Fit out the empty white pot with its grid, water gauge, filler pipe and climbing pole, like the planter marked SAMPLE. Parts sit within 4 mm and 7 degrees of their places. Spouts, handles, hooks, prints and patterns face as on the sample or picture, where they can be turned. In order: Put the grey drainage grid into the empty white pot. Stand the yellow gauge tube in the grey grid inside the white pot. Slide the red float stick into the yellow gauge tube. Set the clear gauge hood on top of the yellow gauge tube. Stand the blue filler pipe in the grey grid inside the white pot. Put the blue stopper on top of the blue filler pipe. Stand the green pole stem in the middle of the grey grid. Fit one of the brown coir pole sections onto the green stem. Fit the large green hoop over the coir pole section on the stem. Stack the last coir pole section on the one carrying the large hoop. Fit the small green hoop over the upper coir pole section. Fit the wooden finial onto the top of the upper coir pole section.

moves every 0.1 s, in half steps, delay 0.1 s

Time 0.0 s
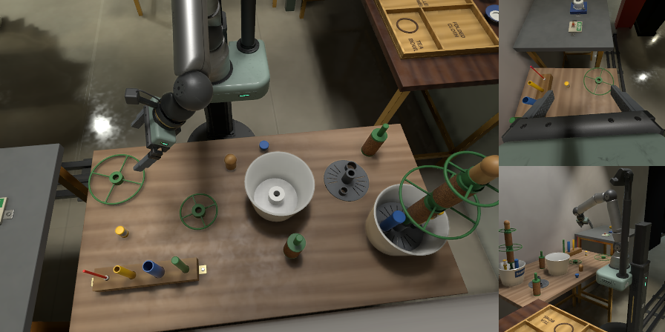C563 R433661344432572486478498598110e467584435

hold
R500496500
R500482500e500482500
R500466500e500464500
R500456500e500456500
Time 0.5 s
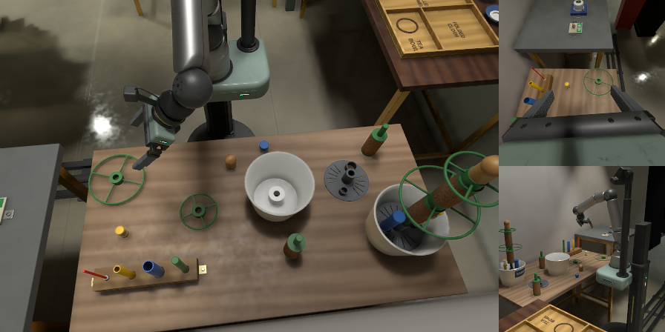C563 R433658344432572486478498598110e467583435

R500450500e500458504
R500454500e500460502
R500460500e500460500
R500462500e500460500
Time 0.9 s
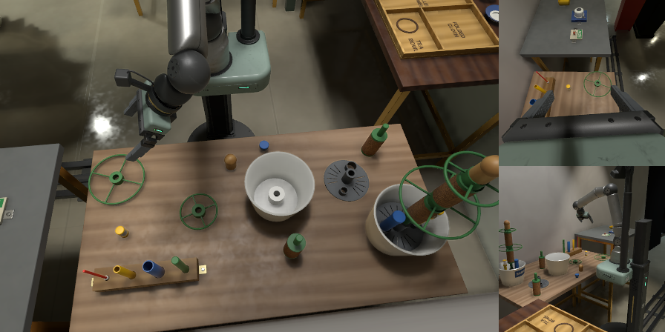C563 R433648344432572486478498598110e467573436

R500460500e500460500
R500464500e500460498
R500478500e500464494
R500492500
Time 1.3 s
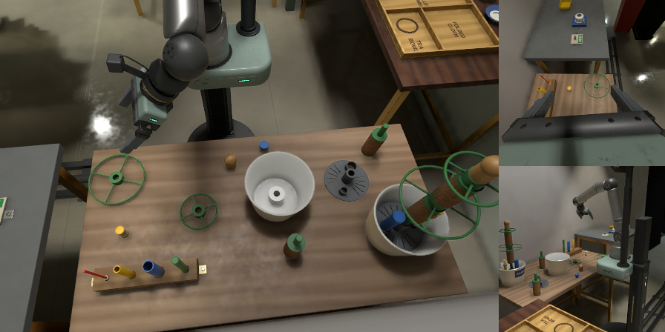C563 R433639344432572486478498598110e467564435

hold
hold
R500498500
hold
hold
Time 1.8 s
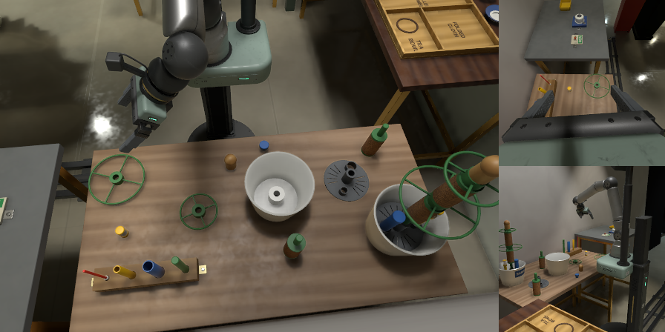C563 R433639344432572486478498598110e467562435

R502502500
R506506500496504496500
R510512498494506492500
R514516496490508490500
R522522496488512488500
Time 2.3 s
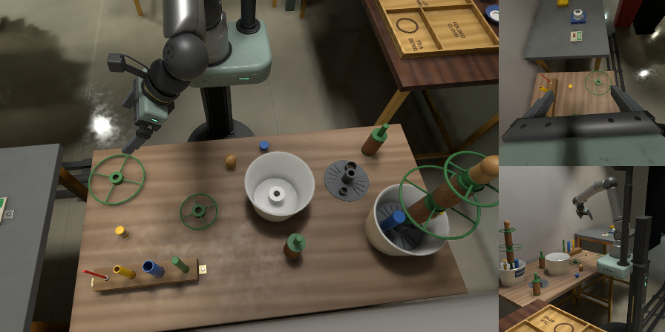C563 R434641343434574486481502598110e467562435

R528528496486516484500
R532532495482518480500
R536534495480522476500
R542538495480526474500
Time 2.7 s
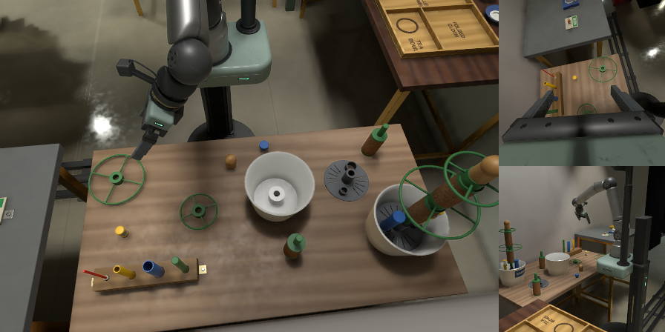C563 R441648342443580484496516599110e467562433

R548542493478530472500
R554542493479536468500
R558542493477540464500
R564542491477544462500
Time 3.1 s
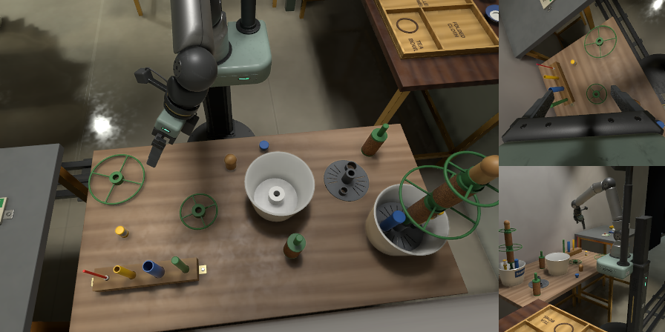C563 R452657341458589483526530592110e468563431

R568542491479550460500
R570540489479556458500e494506486
R572538489481560456500
R572534489483566454500
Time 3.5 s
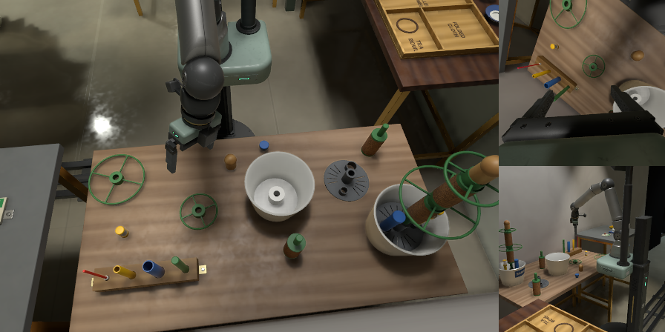C563 R467666339480596479569529567110e468564428

R574532485485570452500
R572528483487574450500
R570522483491580450500e496506484
R566520481495584448500e492506482
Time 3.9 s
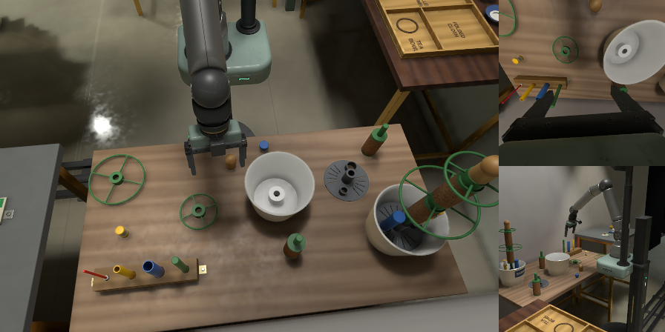C563 R484673335503596473599501516110e469565425

R560518479497586446500e496506484
R556514477501588446500e498508484
R550512477503592444500e498508484
R542512475505594444500e498508484
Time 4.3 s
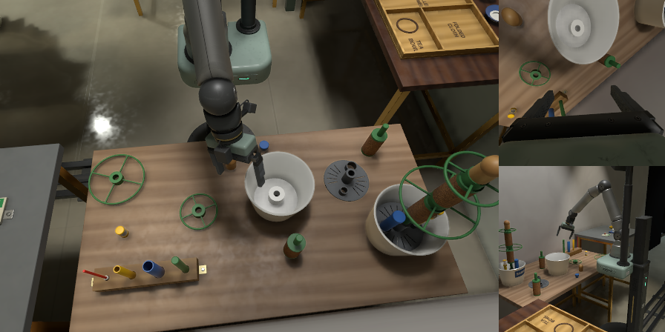C563 R497677330521591464579463451110e469567421

R532510475509594444500e498508484
R524510476511596442500e498508482
R516512478513596442500e498508482
R508514480513596444500e496510482
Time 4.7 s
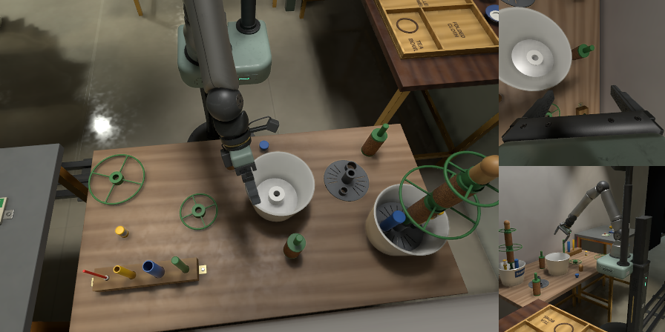C563 R504679325527583451504448414110e469569418

R498518482515596446500
R490518486515596446500
R486520492513596446500
R480524496513596448500e496510484
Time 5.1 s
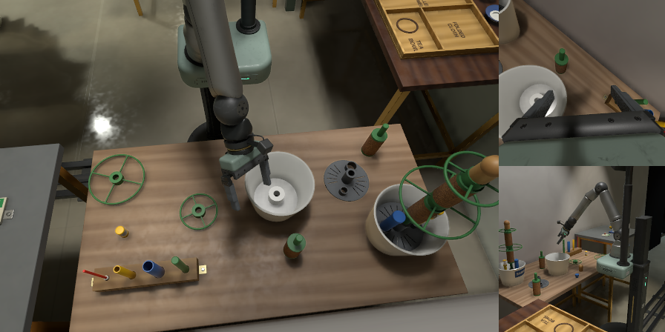C563 R503683321521579442427473437110e469571414

R476526502513594452500
R480530508511592454500
R476534514511592456500
R484538522511592460500
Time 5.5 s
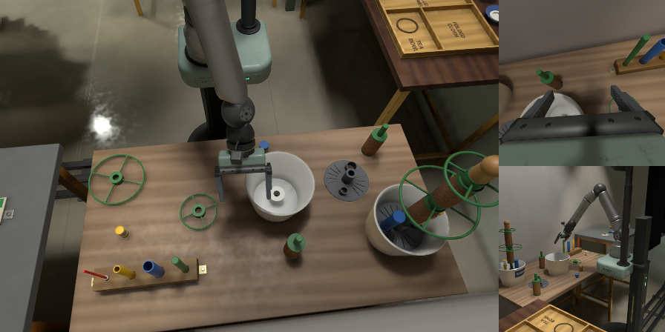C563 R498690322506579439401510503110e468573410

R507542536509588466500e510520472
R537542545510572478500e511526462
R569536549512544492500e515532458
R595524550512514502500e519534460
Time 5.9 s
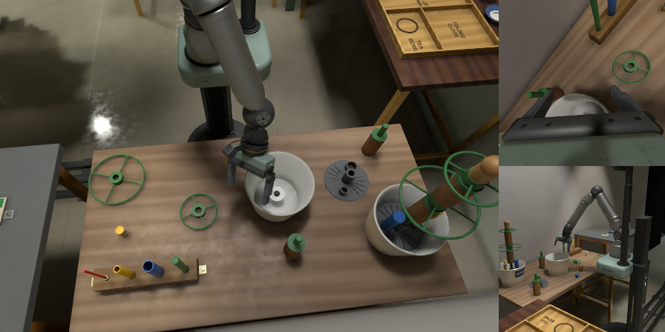C563 R502699331489584447424527559110e469578403

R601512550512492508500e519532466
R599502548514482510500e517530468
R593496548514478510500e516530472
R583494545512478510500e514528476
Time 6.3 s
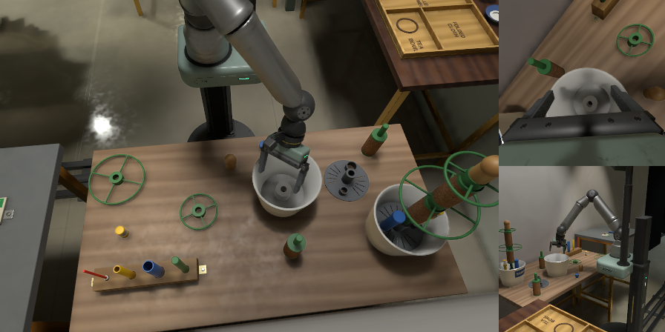C563 R524701342486588455420516557110e473585396

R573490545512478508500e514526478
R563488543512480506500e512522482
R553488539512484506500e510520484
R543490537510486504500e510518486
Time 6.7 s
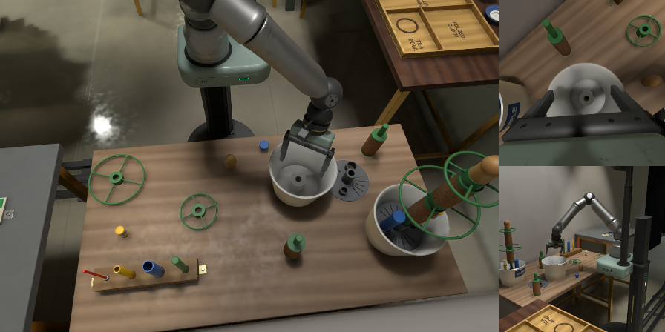C563 R540698352487591461411506545110e476590391

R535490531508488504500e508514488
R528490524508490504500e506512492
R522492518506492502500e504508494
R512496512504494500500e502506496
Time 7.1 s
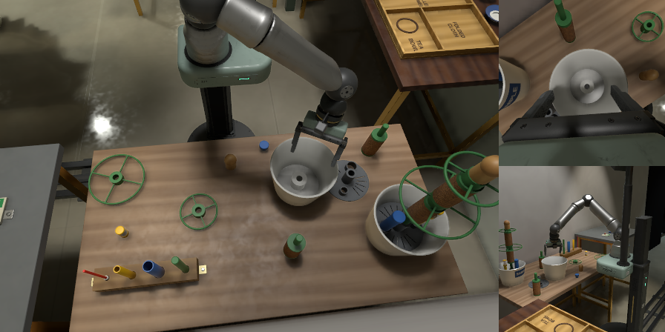C563 R547696358487593466407501537110e479594388

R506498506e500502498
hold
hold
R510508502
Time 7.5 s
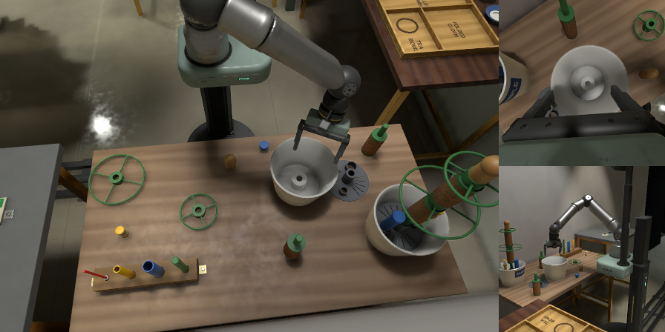C563 R549696359488593466406500535110e479594388

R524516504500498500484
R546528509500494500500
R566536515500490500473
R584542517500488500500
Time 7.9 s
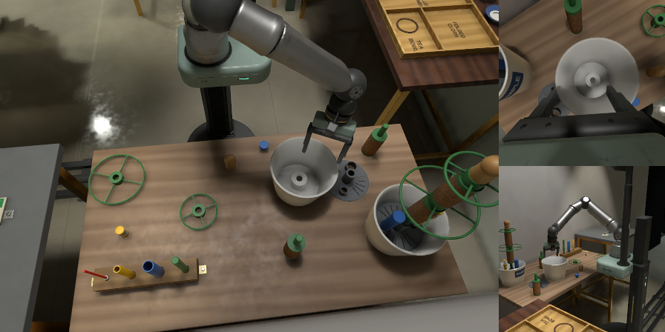C563 R554699360488593466406500533094e484598386

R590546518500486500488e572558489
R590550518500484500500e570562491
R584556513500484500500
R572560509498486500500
